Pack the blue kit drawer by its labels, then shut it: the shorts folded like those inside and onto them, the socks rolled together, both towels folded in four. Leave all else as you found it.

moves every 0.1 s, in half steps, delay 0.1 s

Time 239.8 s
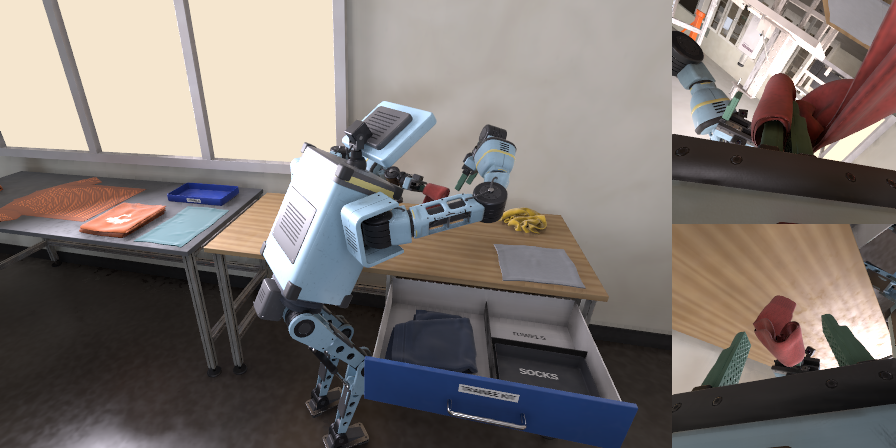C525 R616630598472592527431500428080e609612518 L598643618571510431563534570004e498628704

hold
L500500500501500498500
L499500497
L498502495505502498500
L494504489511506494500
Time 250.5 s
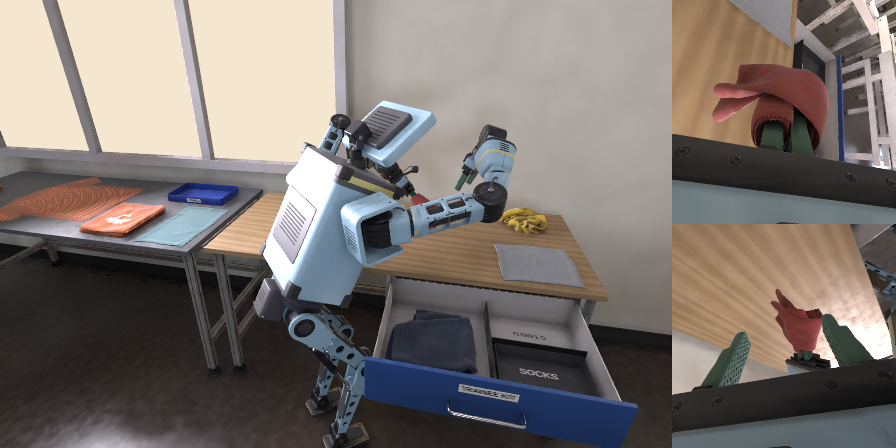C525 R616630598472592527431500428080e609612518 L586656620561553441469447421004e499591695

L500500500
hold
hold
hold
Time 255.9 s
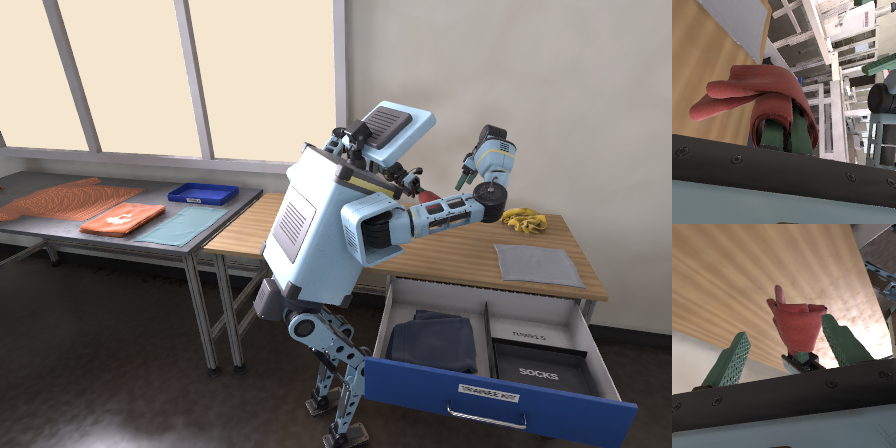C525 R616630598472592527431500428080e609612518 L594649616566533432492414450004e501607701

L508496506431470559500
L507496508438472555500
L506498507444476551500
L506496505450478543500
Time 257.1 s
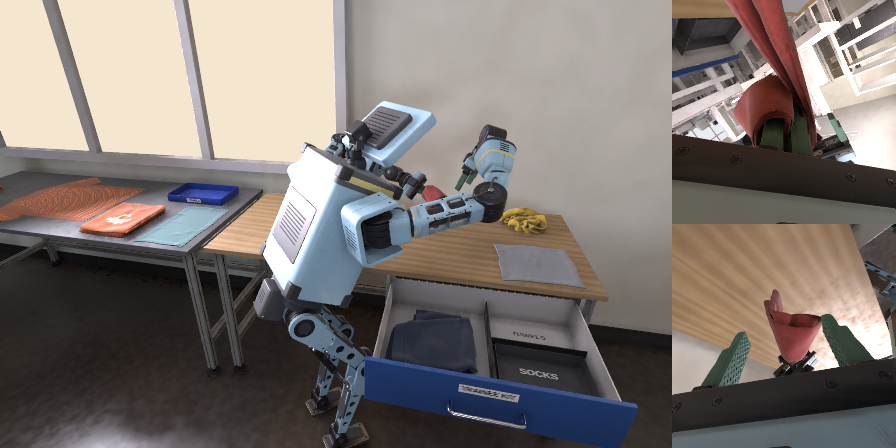C525 R616630598472592527431500428080e609612518 L596647619570525433563433539004e499614703

hold
hold
hold
hold
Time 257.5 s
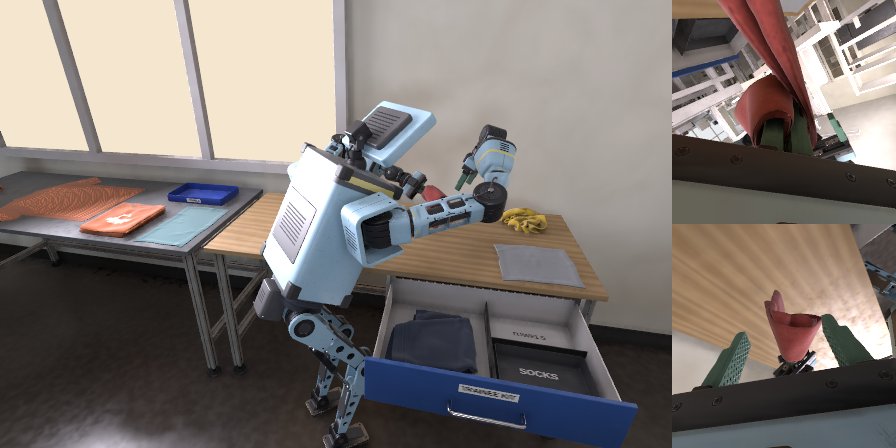C525 R616630598472592527431500428080e609612518 L597647619569525433562432539004e499615703

hold
hold
hold
hold
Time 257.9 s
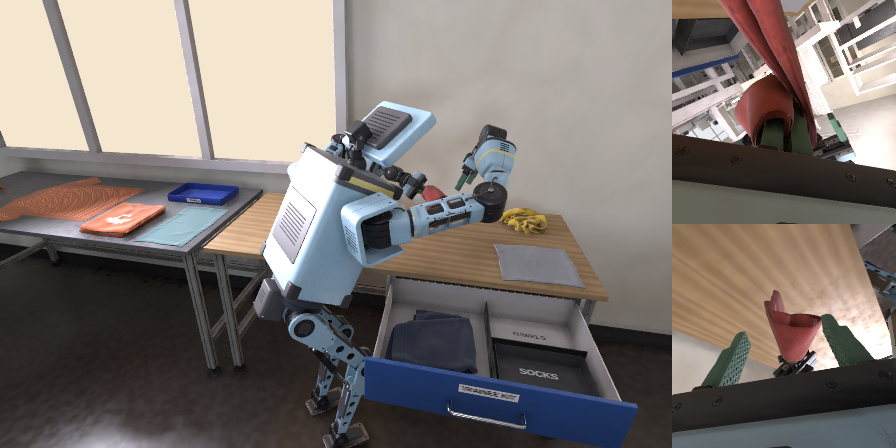C525 R616630598472592527431500428080e609612518 L597647619569525433562432539004e499615703

hold
hold
hold
hold
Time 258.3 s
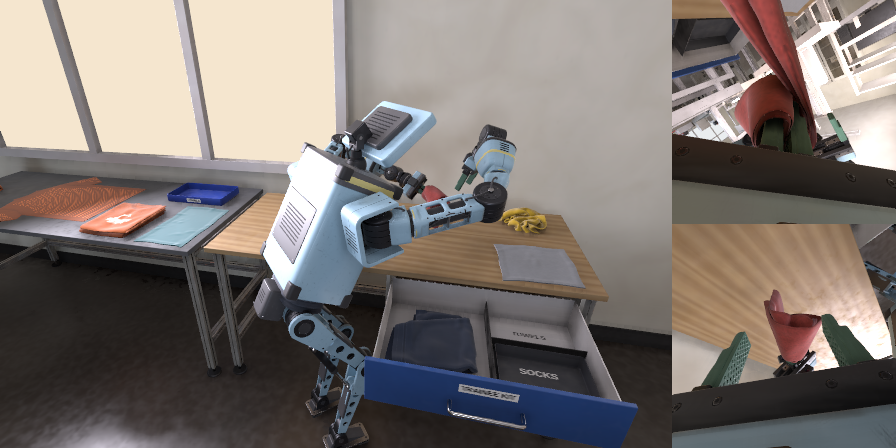C525 R616630598472592527431500428080e609612518 L597647619569525433562432539004e499615703

hold
hold
hold
hold
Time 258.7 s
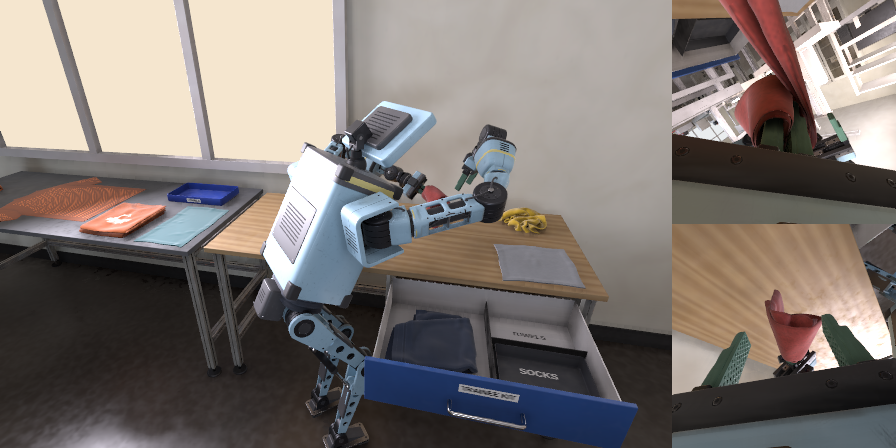C525 R616630598472592527431500428080e609612518 L597647619569525433562432539004e499615703

hold
hold
hold
hold
hold
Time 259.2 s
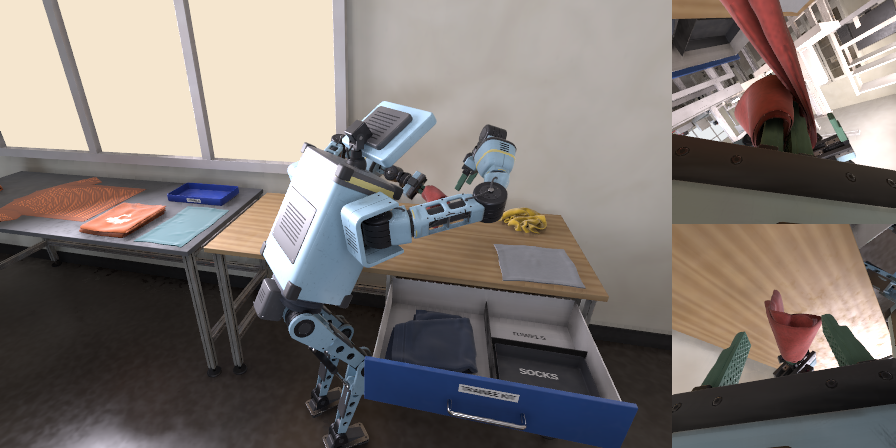C525 R616630598472592527431500428080e609612518 L597647619569525433562432539004e499615703

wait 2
L500500500501502498500
L499500497507504494500
L498498495514508489500
L498496490523514479500
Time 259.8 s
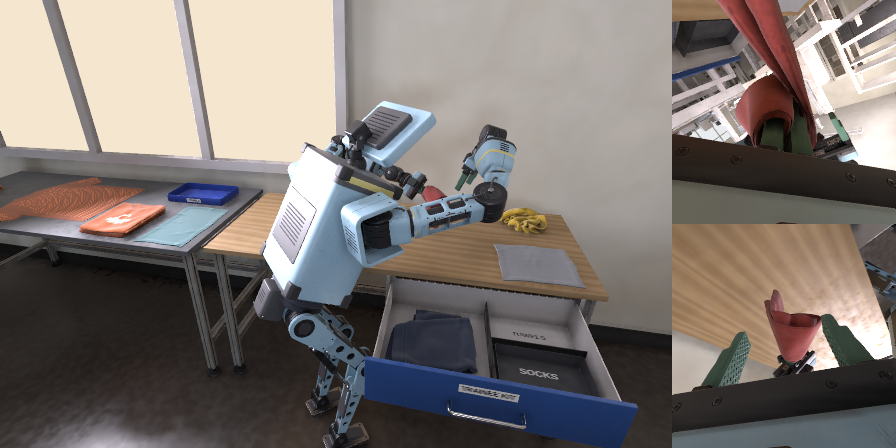C525 R616630598472592527431500428080e609612518 L596647618569525432561429535004e499616703

L499498493535518466500
L499498493547520451500
L501496494552520443500
L499496493546516446500
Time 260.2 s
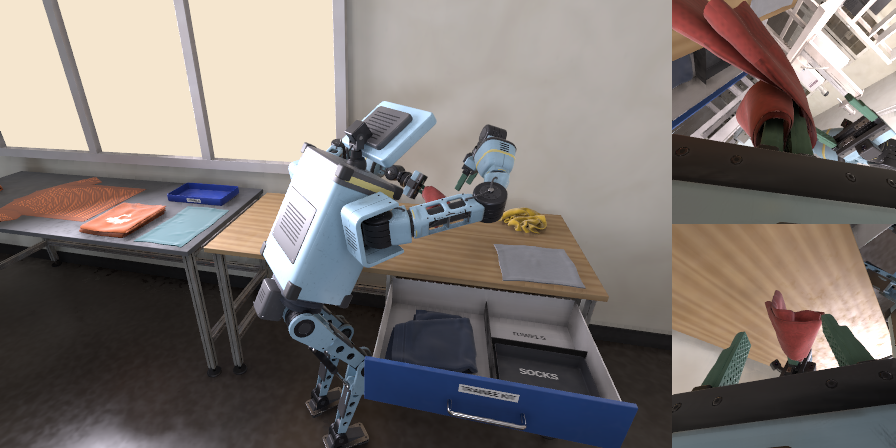C525 R616630598472592527431500428080e609612518 L596647617567526430539408503004e500620703

L498496495532512459500
L499496497526508468500
L502498501526508468500e487588509
L501496503526506461500e486600507
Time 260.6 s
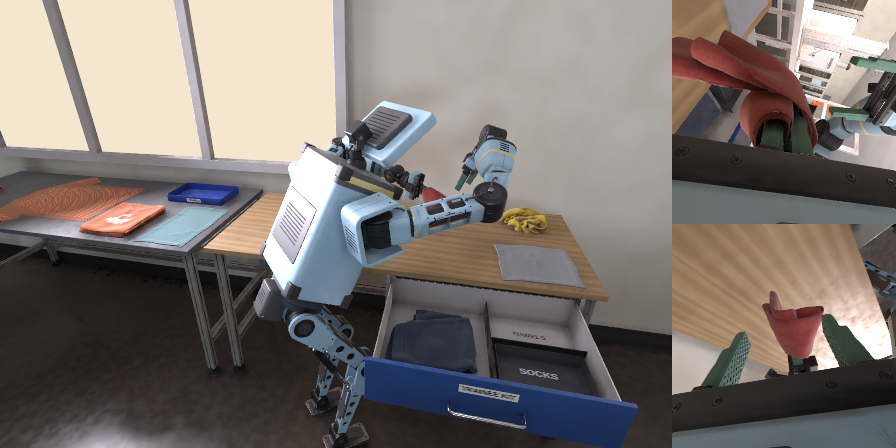C525 R616629598472592527431500428080e609612518 L596646616568523431508403476004e500625704

L501496507534508450500e485564504
L500492504537510442500
L500492500535510441500
L499494502532508449500
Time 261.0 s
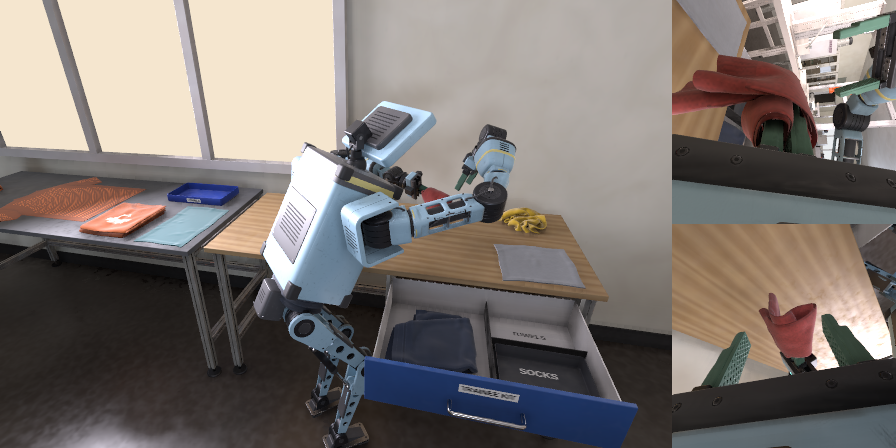C525 R616629598472592527431500428080e609612518 L596645617571515431476414456004e498633704

L500494504525504459500
L500496504518502471500
L500498504510502483500
L501498503504502491500
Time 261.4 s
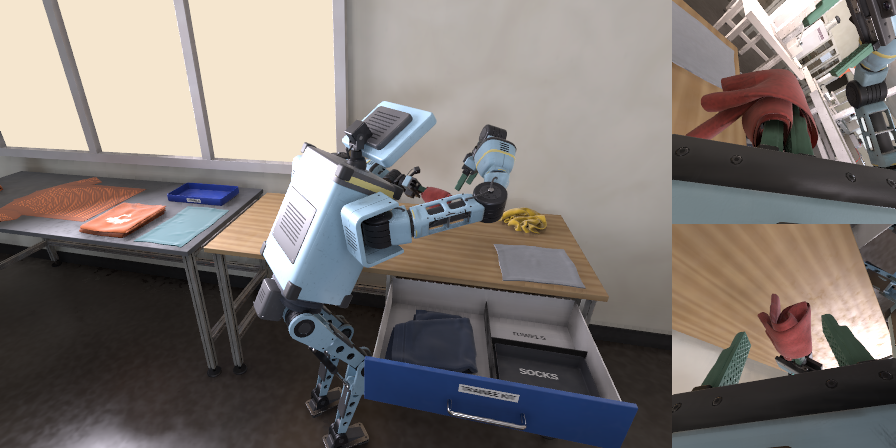C525 R616630598472592527431500428080e609612518 L596644617572506431449436442004e496636704

hold
hold
hold
hold
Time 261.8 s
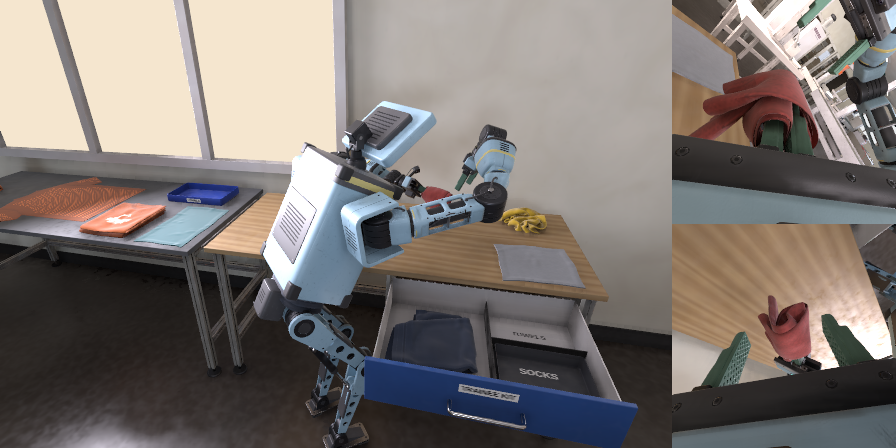C525 R616630598472592527431500428080e609612518 L596643618571505430446439441004e496635704

hold
hold
hold
hold
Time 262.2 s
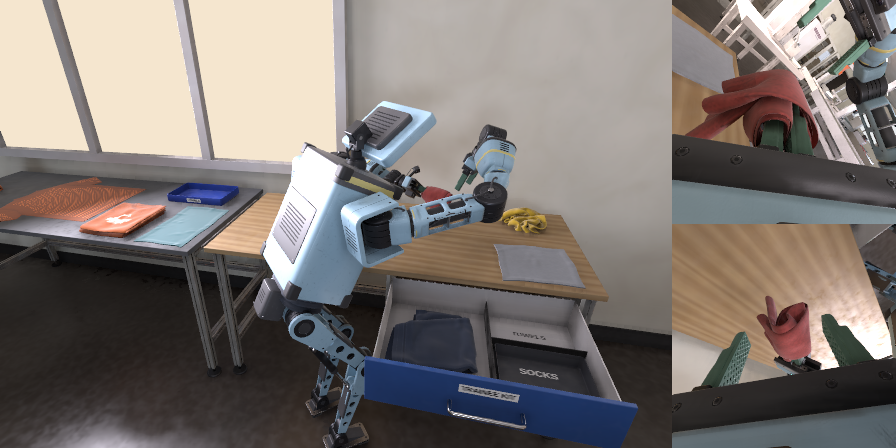C525 R616630598472592527431500428080e609612518 L596643618571505430446439441004e496635704

hold
L500500500507500494500
L500500500515500487500
L500500500520502480500
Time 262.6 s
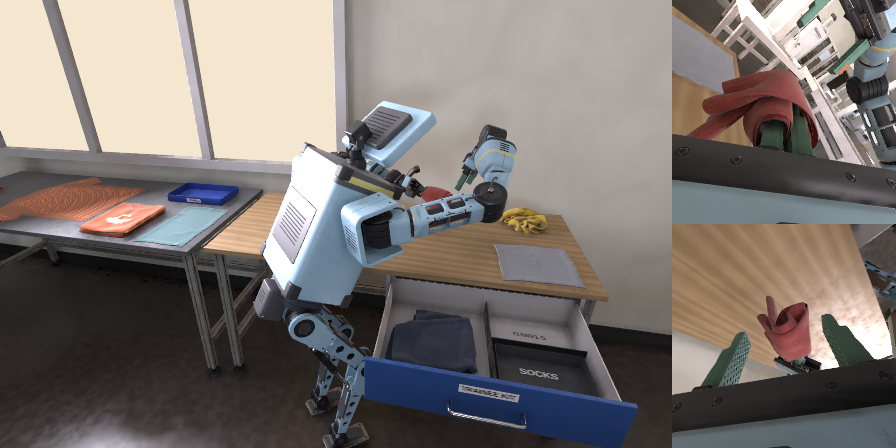C525 R616630598472592527431500428080e609612518 L596643618571505430446441440004e496635704

L500502500524502476500
L500500500528502471500
L500500500533502467500
L500500500535502466500
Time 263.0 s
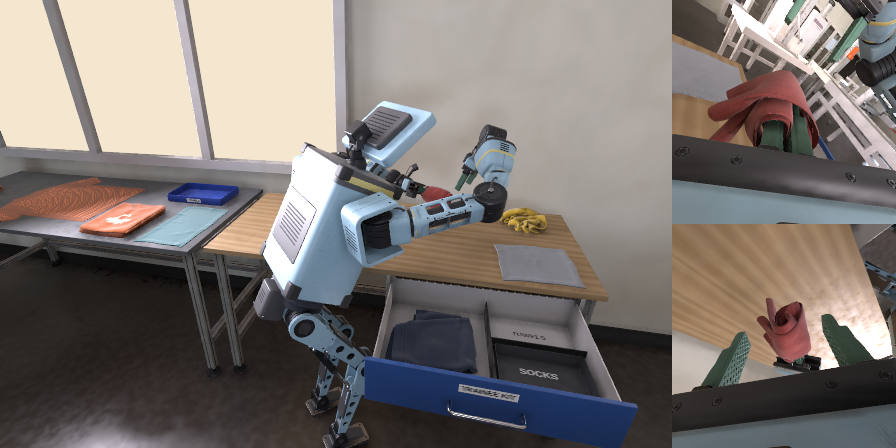C525 R616630598472592527431500428080e609612518 L596643618572505430435468431004e496636704

L500500500535502466500
L500498500535504466500
L500500500535504466500
L500500500535502466500
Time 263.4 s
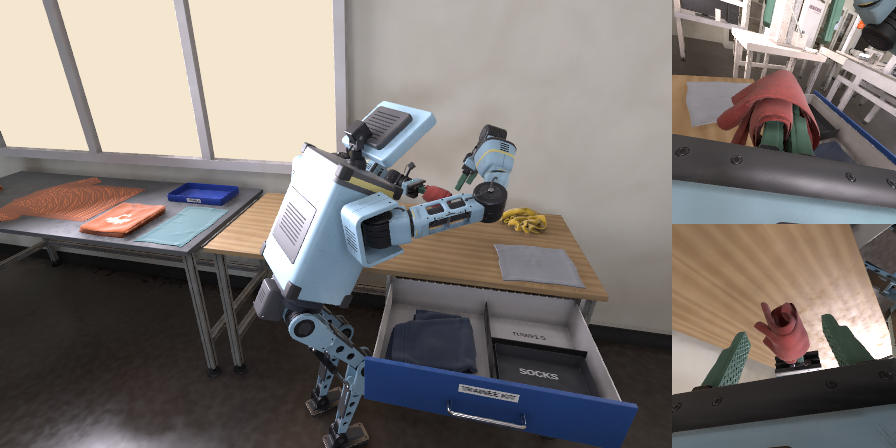C525 R616630598472592527431500428080e609612518 L596643618571505430430506429004e496635704

L500500500534502465500
L500500500529502469500
L500500500525502474500
L500500500521502479500
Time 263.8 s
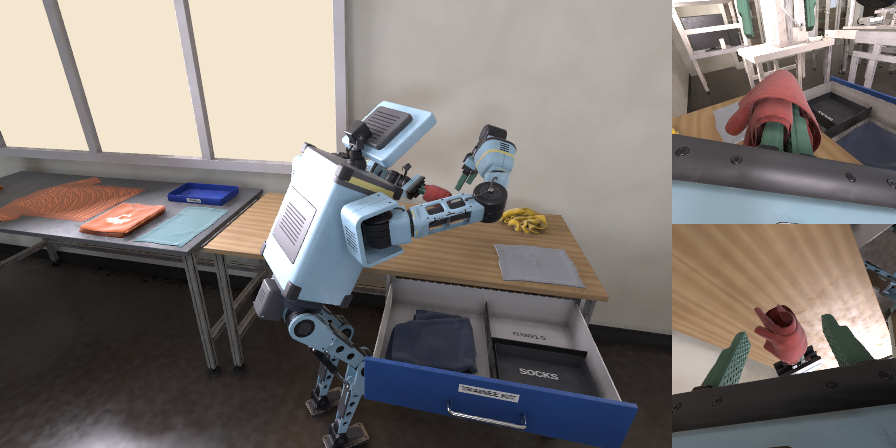C525 R616630598472592527431500428080e609612518 L596643618572505430435540435004e496636704

L500500500516502485500
L500500500509500491500
L500500500503500497500
hold
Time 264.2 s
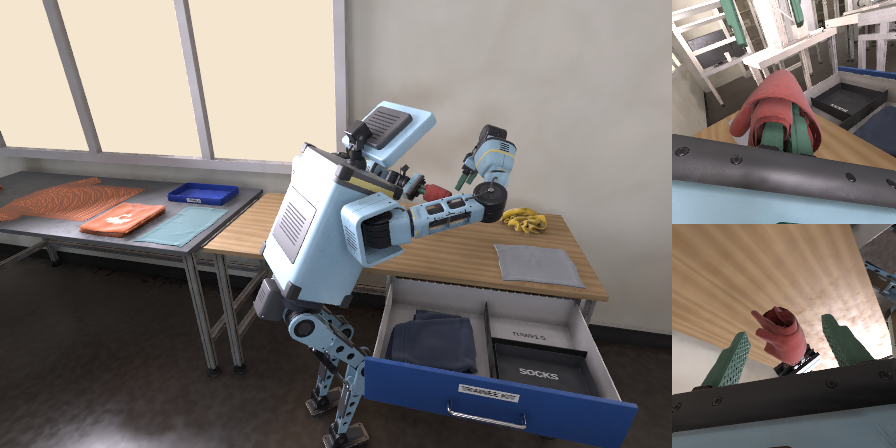C525 R616630598472592527431500428080e609612518 L596644617572504430439552440004e496636704

hold
hold
hold
hold
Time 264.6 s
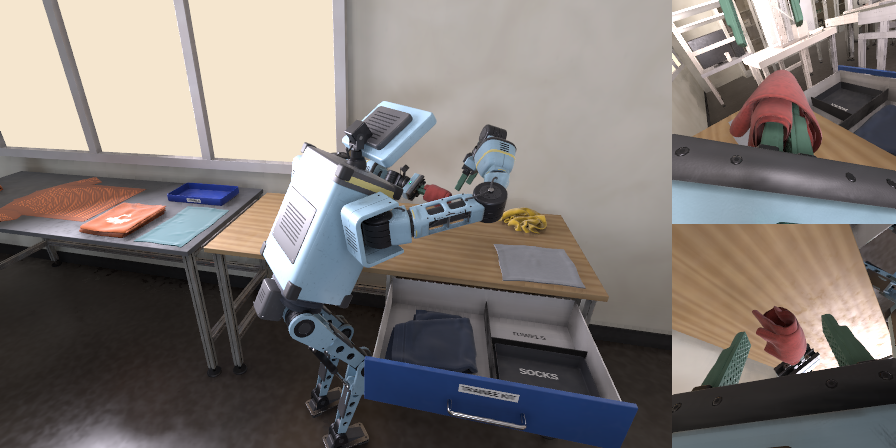C525 R616630598472592527431500428080e609612518 L596643618571505430439552441004e496636704

hold
hold
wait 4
R491494509497500497505
R482490520494500493515
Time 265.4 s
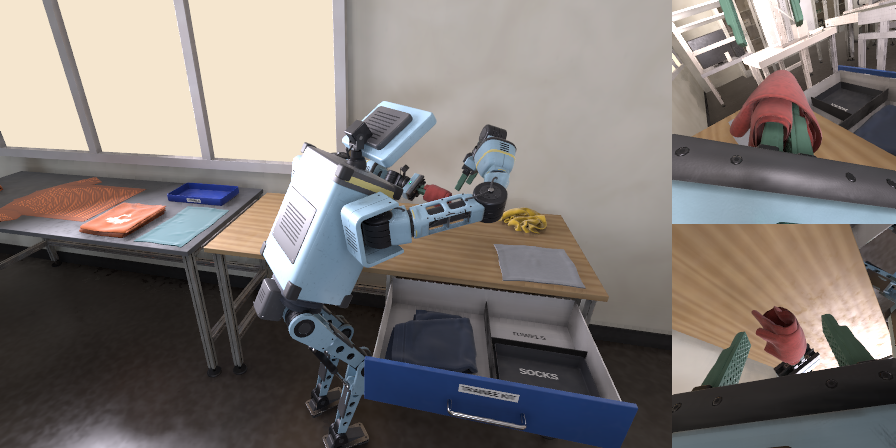C525 R616629598472592526431500428080e609611519 L596643617571505430438552441004e496636704

R473490531492500490500
R467494540488502488509
R463496543486502487500
R463498543486500487506
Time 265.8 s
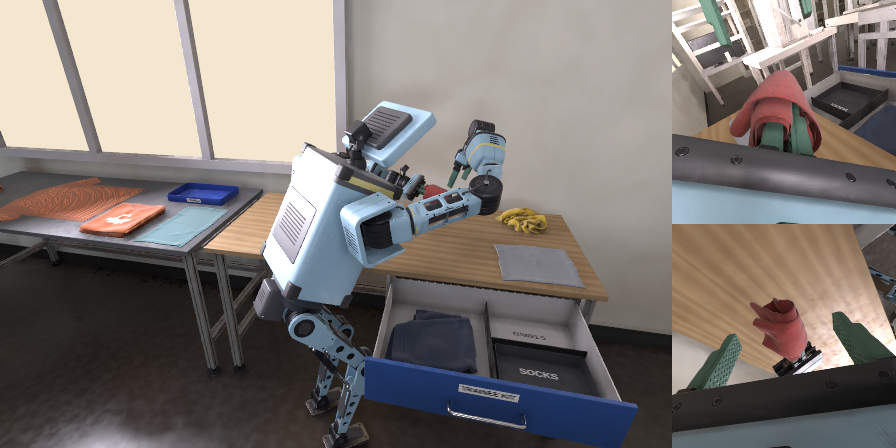C525 R609628605480596519430500428105e606606528 L596643618571505430439552441004e496636704

R469498534490500489500
R478498525493500490500e484474526
R487498514e489476510
hold
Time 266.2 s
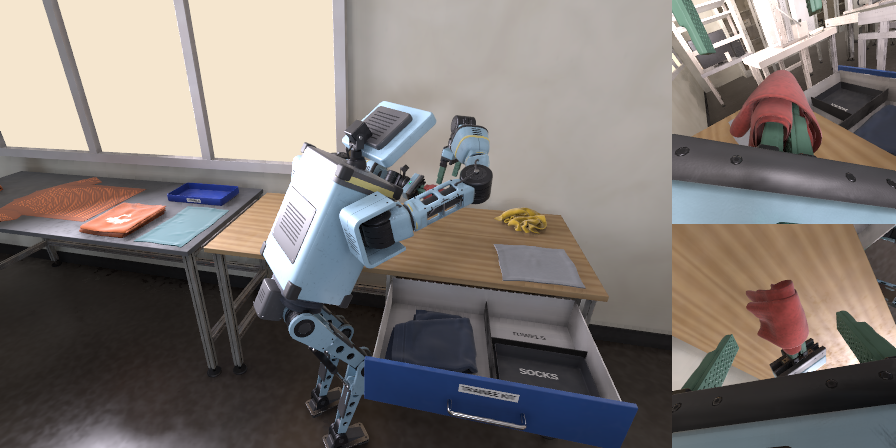C525 R604627612487598513430500428110e603602534 L596643618571505430439552441004e496636704

hold
hold
hold
hold
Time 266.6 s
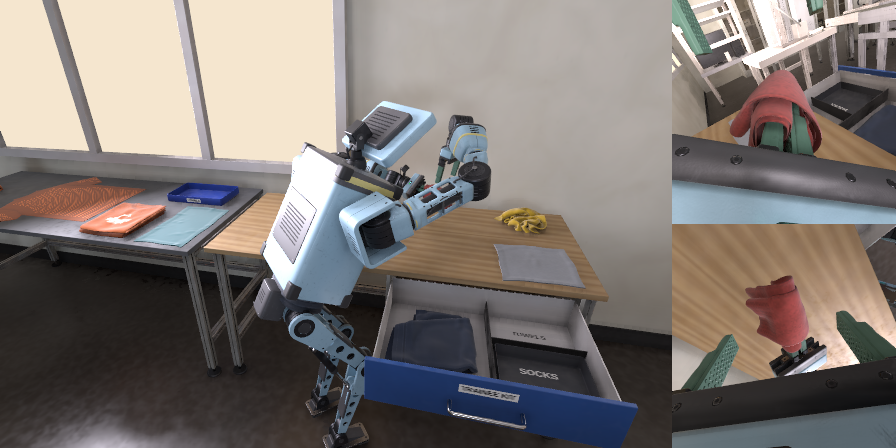C525 R603627612488598513430500428110e602601535 L596643618571505430438552441004e496636704

R500506500
R499516502
R498524505498502499500
R498530505
R497534507499500497500
